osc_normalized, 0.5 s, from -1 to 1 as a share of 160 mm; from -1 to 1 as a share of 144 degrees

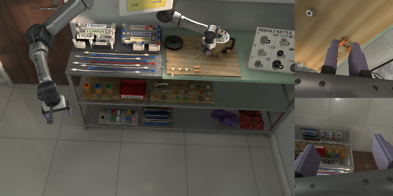R 491 -540 365, 0 0 -100, 0 -100 0, 94. L 52 455 138, 0 0 -100, 97 24 0, 22. Base. Camera 1278 -337 1456, -57 17 -80, 26 97 2

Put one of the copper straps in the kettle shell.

[0.000, 0.000, 0.000, 0.000, 0.000, 0.000, -1.00, 0.132, -0.332, -0.433, -0.002, 0.002, -0.183, 0.54, 0.000, 0.000, 0.000]
